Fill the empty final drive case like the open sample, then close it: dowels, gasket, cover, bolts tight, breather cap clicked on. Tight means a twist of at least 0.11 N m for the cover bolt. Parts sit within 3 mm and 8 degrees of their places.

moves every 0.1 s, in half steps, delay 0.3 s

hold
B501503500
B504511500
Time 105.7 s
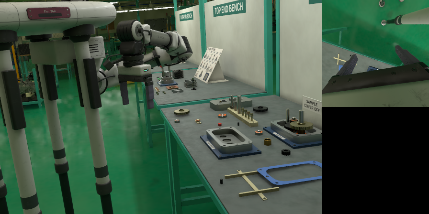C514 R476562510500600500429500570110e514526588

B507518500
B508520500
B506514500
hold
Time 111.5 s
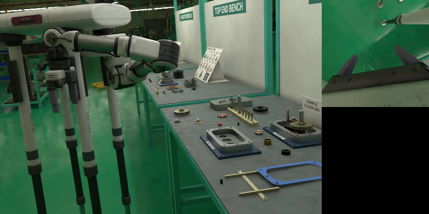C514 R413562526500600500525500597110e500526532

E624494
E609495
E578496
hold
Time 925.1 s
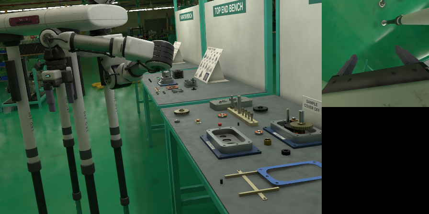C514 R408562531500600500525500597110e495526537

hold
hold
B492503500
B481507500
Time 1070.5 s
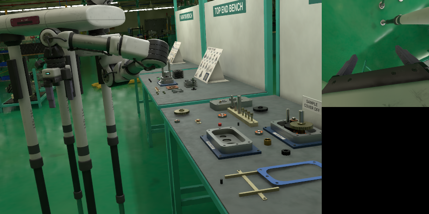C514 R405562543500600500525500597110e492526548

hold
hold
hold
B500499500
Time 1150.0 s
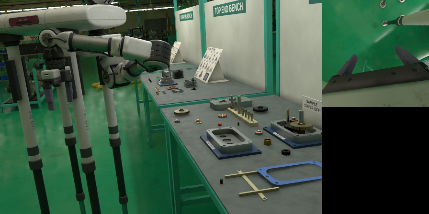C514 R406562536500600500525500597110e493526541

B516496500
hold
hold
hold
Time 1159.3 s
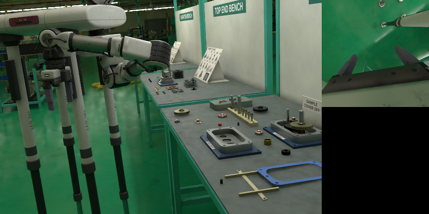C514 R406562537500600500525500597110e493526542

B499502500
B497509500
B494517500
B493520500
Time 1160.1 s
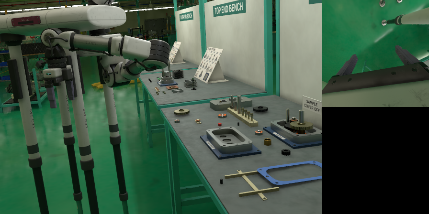C514 R405562545500600500525500597110e492526550

hold
hold
hold
hold
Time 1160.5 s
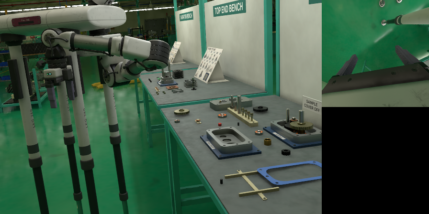C514 R405562544500600500525500597110e492526550

B505497500
B514492500
B520489500
B517492500
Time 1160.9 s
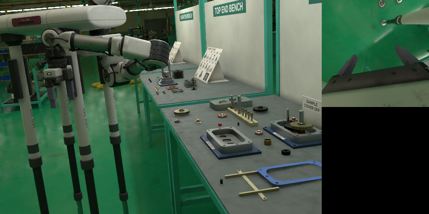C514 R405562544500600500525500597110e492526550

hold
hold
hold
hold
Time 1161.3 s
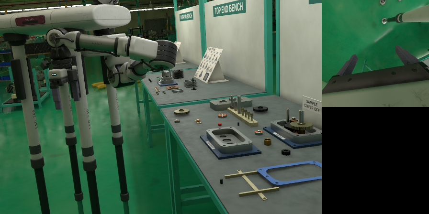C514 R412562538500600500525500597110e498526545

hold
hold
hold
hold
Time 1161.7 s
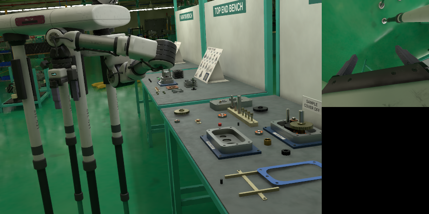C514 R411562539500600500525500597110e498526545

hold
B507496500
B517491500
B523488500
B519490500
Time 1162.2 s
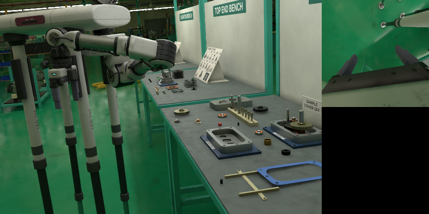C514 R411562539500600500525500597110e498526545

hold
hold
hold
hold
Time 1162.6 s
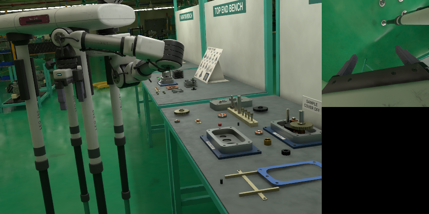C514 R418562532500600500525500597110e505526538

hold
hold
hold
B498501500
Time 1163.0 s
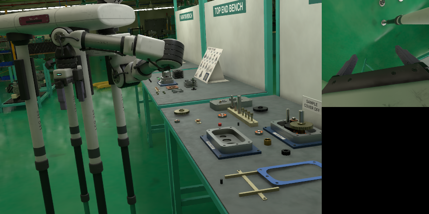C514 R417562533500600500525500597110e504526539

B489503500
B480506500
B478507500
B487505500
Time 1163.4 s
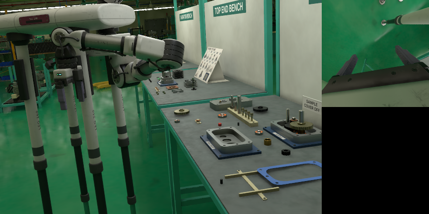C514 R417562533500600500525500597110e504526539

hold
hold
hold
hold
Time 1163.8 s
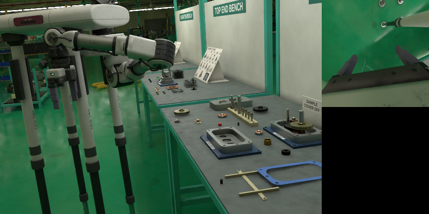C514 R409562538501600500525500597110e497526543

hold
hold
hold
hold
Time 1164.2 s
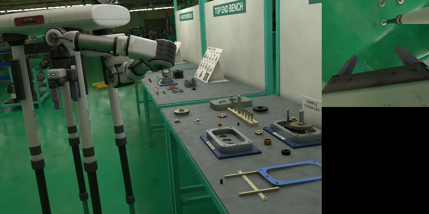C514 R410562538500600500525500597110e498526543

B497502500
B488506500
B480510500
B478511500
B487507500
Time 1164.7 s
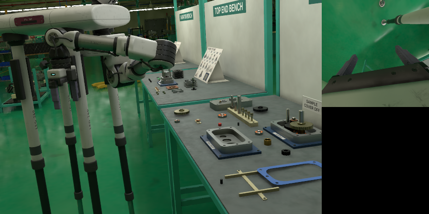C514 R410562538500600500525500597110e496526544

hold
hold
hold
hold
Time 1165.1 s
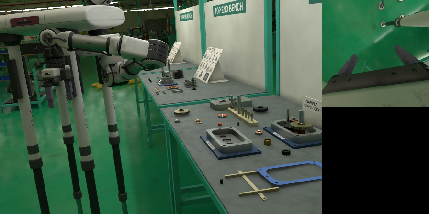C514 R403562544501600500525500597110e491526549

hold
hold
hold
B507497500
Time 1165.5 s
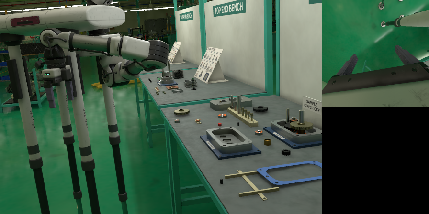C514 R404562544500600500525500597110e491526549

B517492500
B523490500
B519492500
hold
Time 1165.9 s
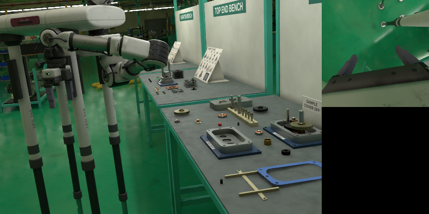C514 R405562543501600500525500597110e492526548

hold
hold
hold
hold
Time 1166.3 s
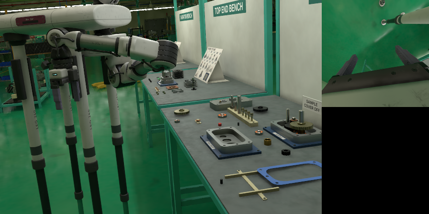C514 R412562537500600500525500597110e499526543

hold
hold
B497502500
B489506500
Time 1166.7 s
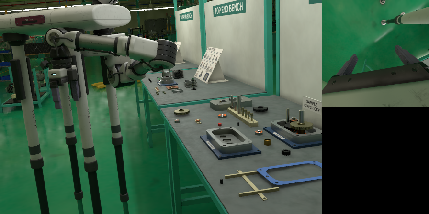C514 R411562538500600500525500597110e498526543

B480511500
B478511500
B487507500
hold
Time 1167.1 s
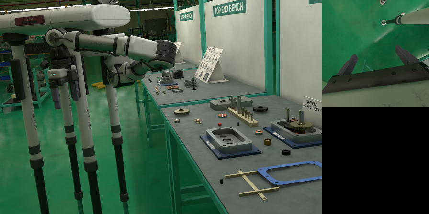C514 R409562540500600500525500597110e495526547

hold
hold
hold
hold
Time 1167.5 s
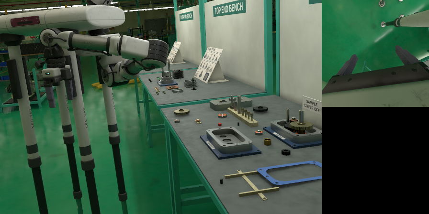C514 R404562544500600500525500597110e492526550

hold
hold
hold
B501498500
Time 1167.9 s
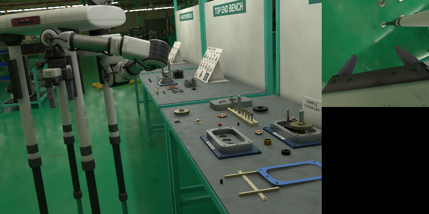C514 R405562544500600500525500597110e492526549

B504492500
B507484500
B509481500
B507484500
hold
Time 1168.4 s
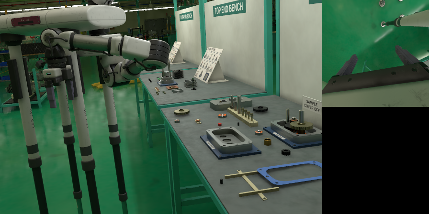C514 R405562542500600500525500597110e493526546

hold
hold
hold
hold
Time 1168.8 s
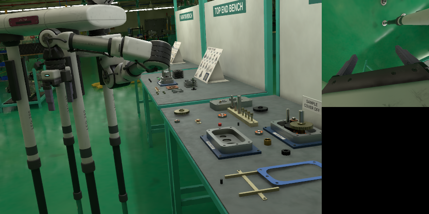C514 R406562535500600500525500597110e493526541

hold
hold
B498501500
B491505500
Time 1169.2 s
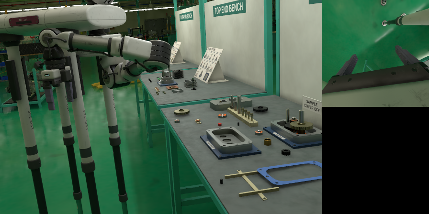C514 R406562536500600500525500597110e493526542

B482510500
B479511500
B486507500
hold
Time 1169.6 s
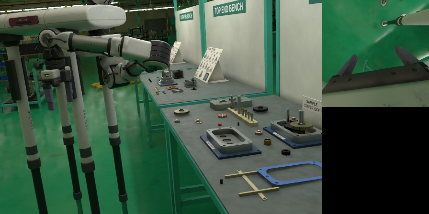C514 R405562537500600500525500597110e492526543

hold
hold
hold
hold
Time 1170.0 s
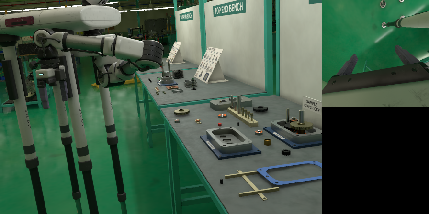C514 R399562542500600500525500597110e487526547

hold
hold
hold
B502499500
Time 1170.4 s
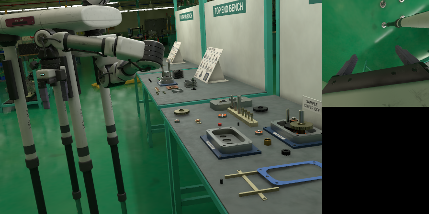C514 R400562542500600500525500597110e487526547

B511495500
B520491500
B521490500
B512494500
hold
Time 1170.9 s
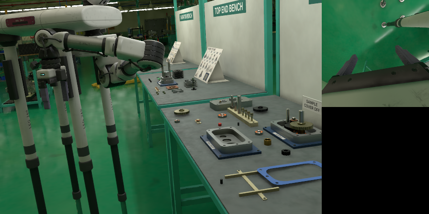C514 R401562541501600500525500597110e489526546

hold
hold
hold
hold
